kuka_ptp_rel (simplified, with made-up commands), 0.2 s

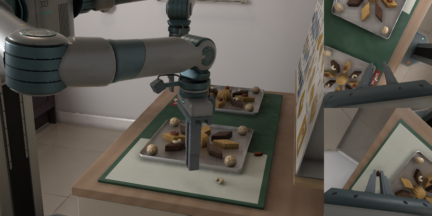R joints 85 44 -91 102 -95 86 29, 610 -245 61, 0 1 -100, -48 88 0, 13. L joints 98 48 -104 133 88 -81 27, 447 209 95, 0 0 -100, -84 -54 0, 34. Torso joints 662. Base. Camera 815 -1119 518, -29 90 -34, 95 31 0

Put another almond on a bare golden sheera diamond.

R: PTP_REL {A1 0.65, A2 -4.54, A3 -0.83, A4 1.38, A5 0.12, A6 -0.09, A7 -14.76}
R: GRIP(10.1)
L: PTP_REL {A1 0.10, A2 0.01, A3 0.06, A4 0.02, A5 0.13, A6 -0.05, A7 -0.01}
SET_torso({t1 -0.9})
